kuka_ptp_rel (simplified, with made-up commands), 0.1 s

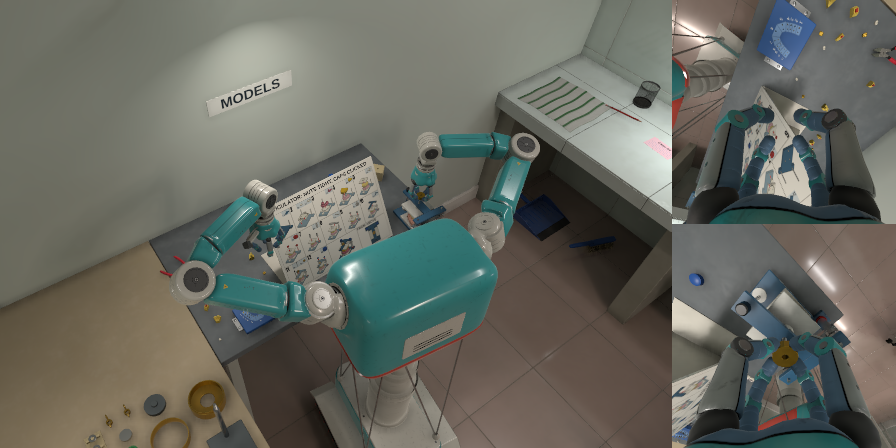R joints 85 77 -63 127 107 -93 -115, 358 -265 142, -1 0 -100, -100 -8 1, 22, tips 0 -16 123, 17 0 123, 0 19 123, -18 0 123. L joints 119 93 -86 129 -57 93 144, 311 302 230, 0 0 -100, 12 99 0, 34, tips 0 23 123, 24 0 123, 0 -24 123, -23 0 124. Torso joints 374. Base. Camera -627 569 1474, 57 -30 -77, -45 -89 2

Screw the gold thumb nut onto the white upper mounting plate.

R: PTP_REL {A1 -0.37, A2 -0.19, A3 -0.19, A4 0.07, A5 -0.49, A6 0.28, A7 0.08}
R: GRIP(6.8)
L: GRIP(33.7)
